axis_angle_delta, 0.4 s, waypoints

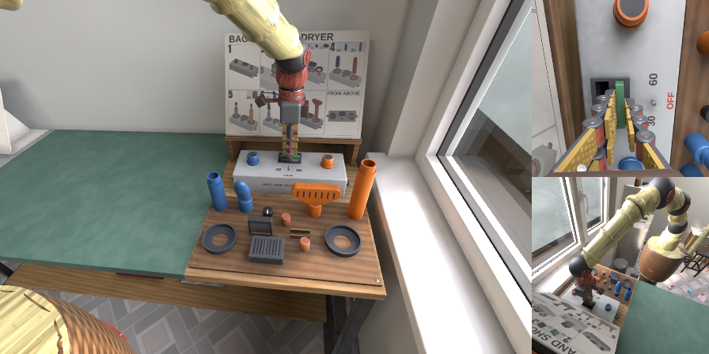R 765 -145 68, -1 1 -100, -95 -32 1, 10. Base. Camera 182 -359 517, 67 34 -66, 42 -91 -5

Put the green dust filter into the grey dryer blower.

position: 0.0 0.0 -0.2; rotation: -0.49 -0.81 -0.33 0.1; gripper: 2.1
base: 0.0 0.0 0.0
